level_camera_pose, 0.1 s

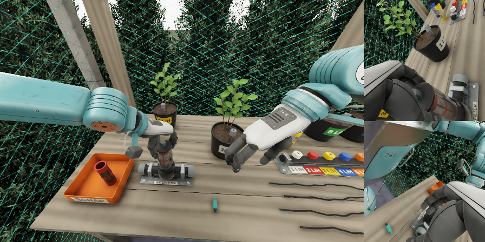R 157 247 161, 0 100 0, -98 0 -18, 58, tips 15 10 125, 21 83 126, 4 83 126. L -60 324 262, 0 100 0, -72 0 -70, 47, tips 16 -15 124, 21 -77 125, 3 -76 125. Base. Camera 481, 0 61 79, 100 0 0
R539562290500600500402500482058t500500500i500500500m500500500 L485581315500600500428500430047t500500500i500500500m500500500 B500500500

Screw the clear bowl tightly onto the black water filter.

Rt500501500 L485581316500600500410500456032t502469493i500520496m501510498
